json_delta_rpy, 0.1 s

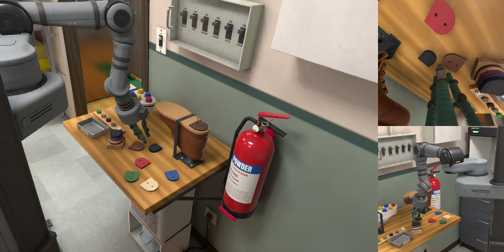R 484 -153 41, 33 -20 -92, -79 48 -39, 28. Base. Camera -400 -536 729, 82 17 -54, 26 -96 9

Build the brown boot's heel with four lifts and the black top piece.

{"arm": {"position": {"x": -4.6, "y": 1.5, "z": 1.7}, "rotation": {"roll": 0.9, "pitch": 0.5, "yaw": 0.0}}}
